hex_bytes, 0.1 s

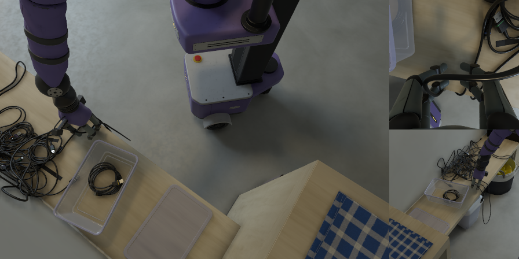R -362 766 276, -5 99 -16, -95 0 30, 23, tips 18 -20 146, 18 19 147, -18 20 147, -18 -19 147. Camera 787, 1 94 35, 100 -1 0

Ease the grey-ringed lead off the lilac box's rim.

81C7FD7E08018007F8D278008008008008008008007F07FF800800800
